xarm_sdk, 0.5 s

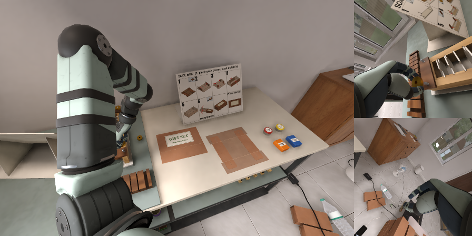R 688 -418 215, 9 -5 -99, 89 -44 10, 6, tips 13 26 105, 13 52 106, 5 37 62, -8 34 55. L 234 484 157, 0 -1 -100, 100 0 0, 22, tips 13 -21 104, 20 -56 105, 5 -56 105, -8 -36 47. Base. Head 42 45. Camera 114 56 683, 52 48 -71, 68 -74 0
right.set_servo_cartesian([688.1, -418.0, 214.7, 174.3, 0.3, 63.5])
right.set_gripper_position(64)
right.move_thumb(12.6, 25.8, 104.8)
right.move_index(12.8, 52.3, 105.5)
right.move_middle(5.1, 36.6, 62.4)
right.move_ring(-8.4, 33.8, 55.2)
left.set_servo_cartesian([234.2, 484.3, 156.8, -179.7, 0.6, 90.0])
left.set_gripper_position(232)
left.move_thumb(13.1, -21.2, 104.2)
left.move_index(19.9, -55.6, 105.0)
left.move_middle(5.0, -56.0, 105.2)
left.move_ring(-8.3, -35.8, 46.6)
base.move(0.0, 0.0, 0.0)
head.move(42.5, 44.9)

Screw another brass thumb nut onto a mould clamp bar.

right.set_servo_cartesian([688.4, -418.1, 214.3, 174.3, 0.3, 63.5])
right.set_gripper_position(66)
right.move_thumb(12.4, 25.3, 104.3)
right.move_index(13.0, 53.0, 104.8)
right.move_middle(4.7, 36.9, 61.7)
right.move_ring(-8.4, 33.8, 54.6)
left.set_servo_cartesian([225.5, 484.5, 144.5, -179.7, 0.6, 91.3])
left.set_gripper_position(77)
left.move_thumb(13.2, -33.0, 101.1)
left.move_index(19.2, -50.8, 103.9)
left.move_middle(4.8, -49.1, 102.5)
left.move_ring(-8.3, -35.1, 47.2)
base.move(0.1, 0.0, 0.0)
head.move(42.4, 44.9)
